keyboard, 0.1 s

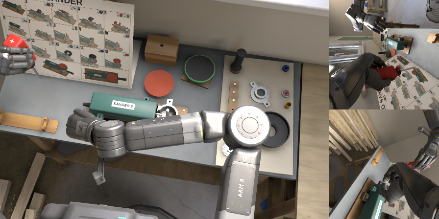R -205 979 323, 8 91 41, -98 0 19, 0, tips 17 35 107, 19 53 108, 7 43 69, -10 41 61, -21 40 55. L -392 891 496, 34 71 62, -87 0 48, 36, tips 15 -22 124, 21 -72 125, 4 -72 125, -12 -72 121, -27 -88 110. Base. Camera 1143, 0 93 36, 100 0 0

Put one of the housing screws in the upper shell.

R> d2 f12 w20 L> x15
